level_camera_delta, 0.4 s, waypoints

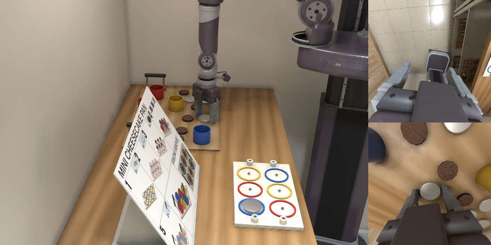R 82 710 1370, 0 100 0, -70 0 71, 61. L 661 500 827, 0 100 0, -95 0 32, 94. Base. Camera 1594, 0 47 88, 100 0 0

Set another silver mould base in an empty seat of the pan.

R500500500500500500483 L500500500500500500500 B500500500
